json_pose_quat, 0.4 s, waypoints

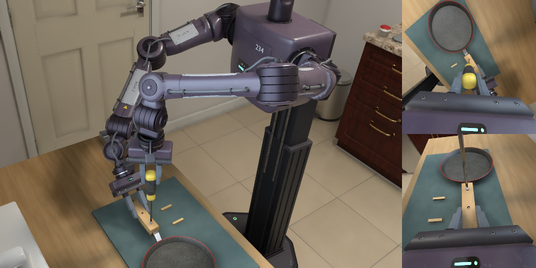R 564 91 55, -8 73 -68, 99 10 0, 30. L 559 154 246, 0 0 -100, 86 -52 0, 29. Base. Camera 925 927 1042, -45 -67 -60, -86 51 7
{"right": {"position": [0.564, 0.091, 0.055], "rotation": [0.297, -0.615, -0.681, -0.266], "gripper": 0.030}, "left": {"position": [0.559, 0.154, 0.246], "rotation": [0.001, -0.871, -0.491, 0.000], "gripper": 0.029}, "base": [0.000, 0.000, 0.000]}

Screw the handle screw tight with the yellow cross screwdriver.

{"right": {"rotation": [0.297, -0.614, -0.681, -0.267], "gripper": 0.000}, "left": {"position": [0.557, 0.154, 0.246], "rotation": [0.001, -0.555, -0.832, 0.001], "gripper": 0.000}}
